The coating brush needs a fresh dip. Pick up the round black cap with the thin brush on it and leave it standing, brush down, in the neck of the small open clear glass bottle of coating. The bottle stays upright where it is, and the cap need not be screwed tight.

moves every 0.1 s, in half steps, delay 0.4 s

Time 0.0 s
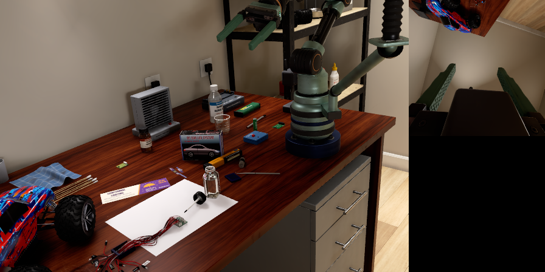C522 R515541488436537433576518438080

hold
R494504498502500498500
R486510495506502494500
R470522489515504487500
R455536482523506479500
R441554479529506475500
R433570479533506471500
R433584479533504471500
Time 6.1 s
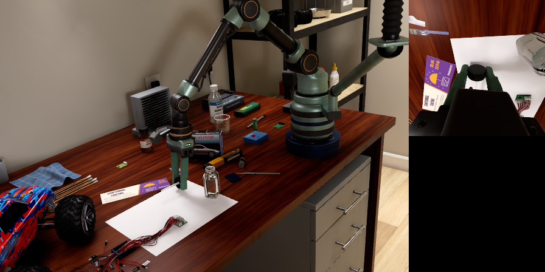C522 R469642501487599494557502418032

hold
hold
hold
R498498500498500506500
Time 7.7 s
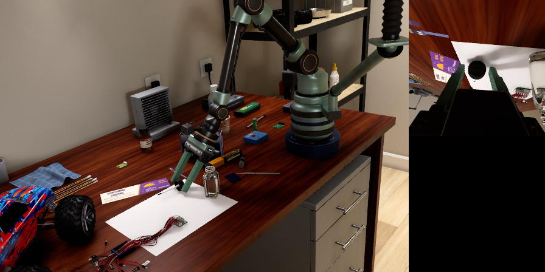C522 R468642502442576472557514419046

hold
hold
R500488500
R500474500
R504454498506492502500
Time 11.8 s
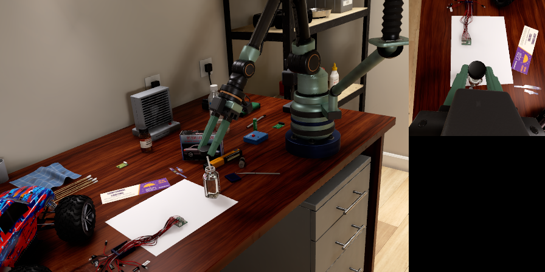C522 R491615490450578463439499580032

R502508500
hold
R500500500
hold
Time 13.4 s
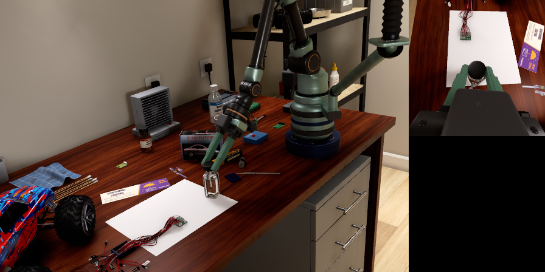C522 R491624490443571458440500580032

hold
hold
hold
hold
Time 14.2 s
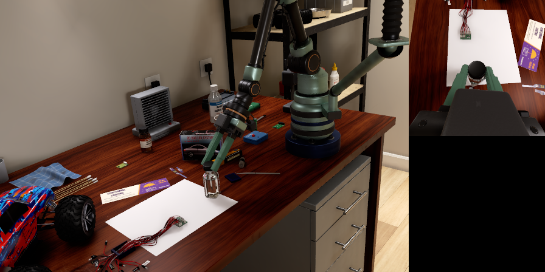C522 R491624490447575460440500580032

R500506500494500508500
R500508500494500510500
R500508500494500508500
hold
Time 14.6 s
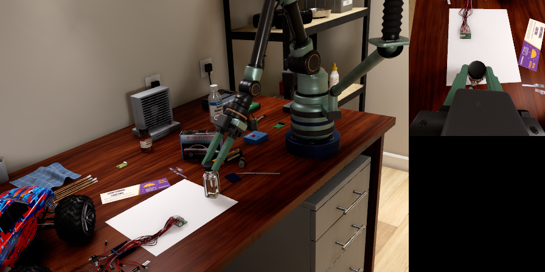C522 R491624490446574460440500580032

R500502500
hold
hold
hold
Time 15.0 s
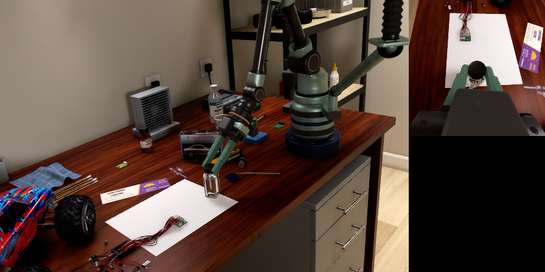C522 R491626490442569457440500580032

R500500500500500500524
hold
hold
hold
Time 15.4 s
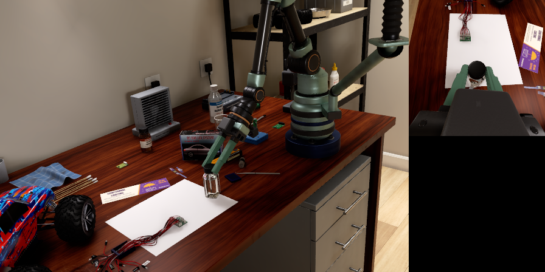C522 R491626490442569457440500580032

R502496502
R506488504502500498500
R512472509506500492500
R517452513511500486500
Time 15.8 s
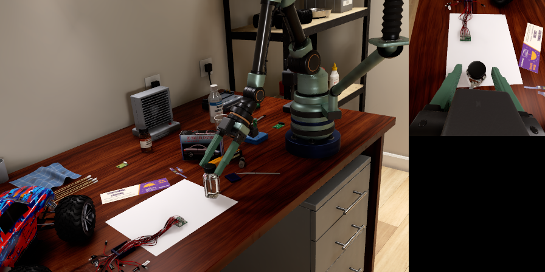C522 R491626490442569457440500580056

R521438515513500483500
R521436517515500479500
R519444513515500481500
R514462509511500486500
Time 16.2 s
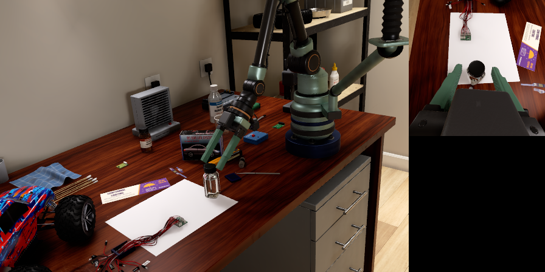C522 R494619492446574460440500580056

R508478506506500492500
hold
hold
hold
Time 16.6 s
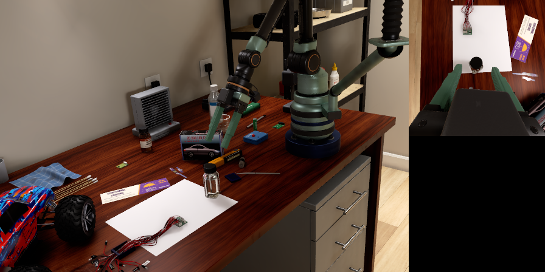C522 R498607495457584467440500580056

hold
hold
hold
hold
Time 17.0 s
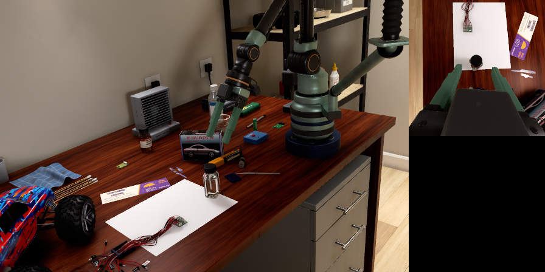C522 R498606496458585468440500580056

hold
hold
hold
hold
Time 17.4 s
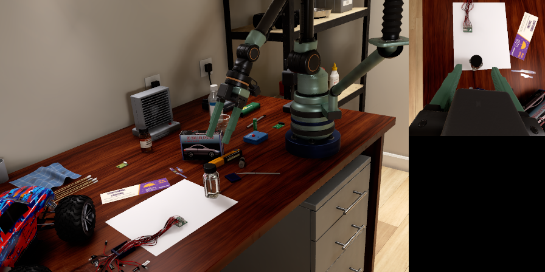C522 R498606496458585468440500580056

hold
hold
hold
hold
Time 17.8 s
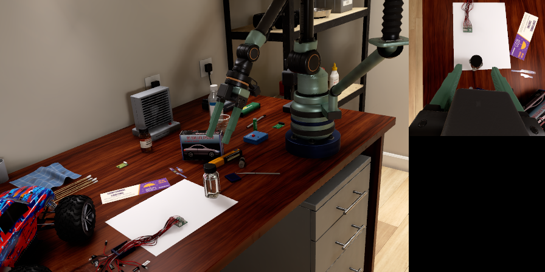C522 R498606496458585468440500580056

hold
hold
hold
hold
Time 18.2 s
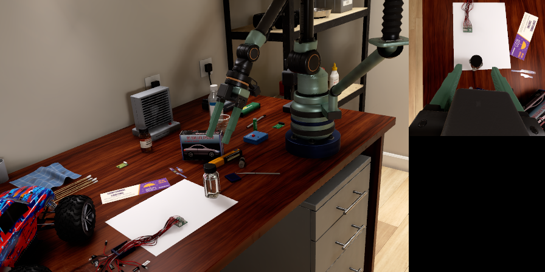C522 R498606496458585468440500580056

done
